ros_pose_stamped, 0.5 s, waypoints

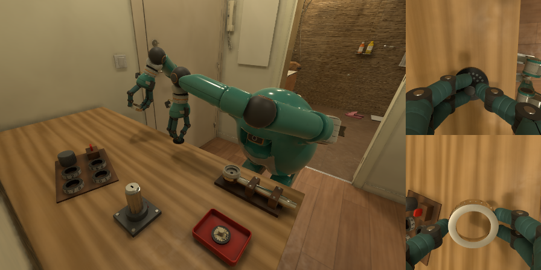R 525 -412 153, 45 -15 -88, -88 -23 -41, 52, tips 0 -36 145, 12 33 146, -12 33 146. L 469 -164 73, 5 -3 -100, -100 -8 -5, 3, tips 0 10 145, 12 -10 146, -12 -11 146. Base. Camera 851 390 430, -60 -65 -46, -74 67 2
right_pose: {position: {x: 0.5252, y: -0.4115, z: 0.1529}, orientation: {x: -0.750, y: 0.614, z: -0.230, w: 0.085}}
right_gripper: {position: 0.0515}
right_thumb: {thumb_x: 0.0000, thumb_y: -0.0356, thumb_z: 0.1452}
right_index: {index_x: 0.0115, index_y: 0.0326, index_z: 0.1463}
right_middle: {middle_x: -0.0115, middle_y: 0.0334, middle_z: 0.1465}
left_pose: {position: {x: 0.4695, y: -0.1638, z: 0.0733}, orientation: {x: -0.733, y: 0.680, z: -0.031, w: 0.006}}
left_gripper: {position: 0.0033}
left_thumb: {thumb_x: 0.0000, thumb_y: 0.0101, thumb_z: 0.1451}
left_index: {index_x: 0.0115, index_y: -0.0099, index_z: 0.1465}
left_middle: {middle_x: -0.0115, middle_y: -0.0107, middle_z: 0.1465}
base: {forward: 0.0000, left: 0.0000, turn_left: 0.000}

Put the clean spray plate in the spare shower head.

right_pose: {position: {x: 0.5247, y: -0.4104, z: 0.1535}, orientation: {x: -0.750, y: 0.613, z: -0.231, w: 0.085}}
right_gripper: {position: 0.0366}
right_thumb: {thumb_x: 0.0000, thumb_y: -0.0167, thumb_z: 0.1412}
right_index: {index_x: 0.0115, index_y: 0.0172, index_z: 0.1428}
right_middle: {middle_x: -0.0115, middle_y: 0.0173, middle_z: 0.1433}
left_pose: {position: {x: 0.4662, y: -0.1109, z: 0.1147}, orientation: {x: -0.719, y: 0.667, z: -0.197, w: 0.010}}
left_gripper: {position: 0.0000}
left_thumb: {thumb_x: 0.0000, thumb_y: 0.0051, thumb_z: 0.1427}
left_index: {index_x: 0.0115, index_y: -0.0062, index_z: 0.1450}
left_middle: {middle_x: -0.0115, middle_y: -0.0073, middle_z: 0.1448}
base: {forward: -0.0004, left: -0.0001, turn_left: 0.000}
